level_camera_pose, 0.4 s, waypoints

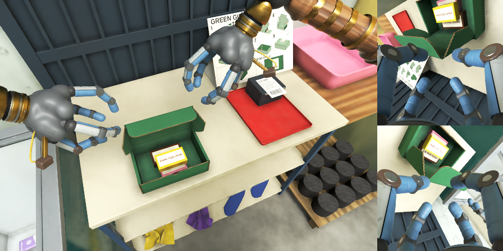R 35 422 458, -52 83 -22, -82 -56 -16, 55, tips 0 -38 177, 37 0 177, 0 37 177, -37 0 176. L -216 453 367, 61 70 36, -39 67 -63, 64, tips 0 42 179, 42 0 179, 0 -42 179, -42 0 179. Base. Camera 1530, 0 78 62, 100 0 0
R509606364448583478418444484055t500500500i500500500m500500500r500500500 L446613342561570536461567437064t500500500i500500500m500500500r500500500 B500500500

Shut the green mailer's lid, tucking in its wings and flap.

R511612368433572483426434515064t500496502i505500502m500505502r495500502 L447613343561570536461567437064
